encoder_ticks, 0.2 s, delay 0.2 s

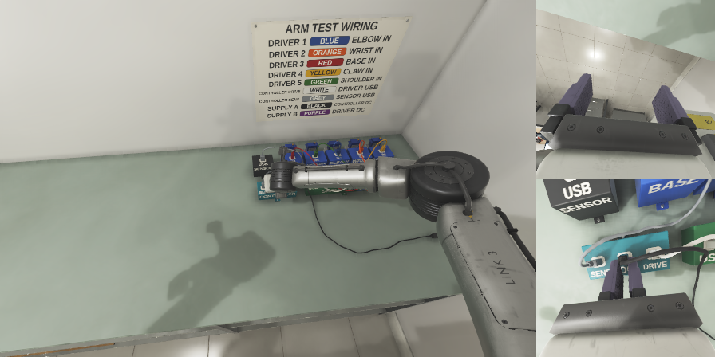R joints 89 24 -114 85 60 -57 80, 649 -120 885, 48 -4 -88, -7 -100 0, 12. L joints 158 76 -125 129 121 -106 52, 311 365 1218, 0 0 -100, 0 -100 0, 94. Torso joints 330. Base. Head -10 52. Camera 234 -13 1473, 61 -11 -79, -17 -98 0
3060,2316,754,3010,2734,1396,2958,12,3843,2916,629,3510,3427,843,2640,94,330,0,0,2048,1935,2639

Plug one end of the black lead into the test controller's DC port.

3047,2313,752,3004,2727,1402,2960,0,3845,2917,629,3511,3428,841,2640,94,330,0,0,2048,1936,2639
